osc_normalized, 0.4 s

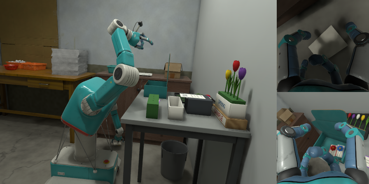R 415 -134 1092, 75 56 -34, -4 -47 -88, 10, tips 0 -40 123, 41 0 127, 0 -17 79, -40 0 124. L 142 636 40, -14 47 -87, 96 27 0, 112, tips 0 64 124, 40 0 123, 0 -62 123, 17 0 79. Base. Camera 444 -1220 1043, -5 98 -21, 100 7 6

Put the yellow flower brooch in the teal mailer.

[0.000, 0.000, 0.000, 0.000, 0.000, 0.000, 0.85, 0.000, 0.000, 0.000, 0.000, 0.000, 0.000, 0.000, 0.000, 0.000, 0.000, 0.000, 0.000, -0.002, 0.007, -0.124, -0.002, -0.011, 0.014, -0.79, 0.000, 0.000, 0.000, 0.000, 0.000, 0.000, 0.000, 0.000, 0.000, 0.000, 0.000, 0.000, 0.000, 0.000, 0.000]
